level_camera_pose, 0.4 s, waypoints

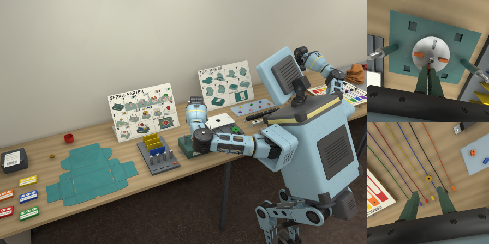R 806 1023 1959, 0 100 0, -99 0 -14, 40. L 63 1097 1430, 0 100 -1, -92 0 -40, 5. Base. Camera 2002, -1 58 81, 100 1 0
R701756740500600500401500486040 L516774607500600499408500460005 B500500500

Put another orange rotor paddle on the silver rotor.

L516777607500600500408500460000
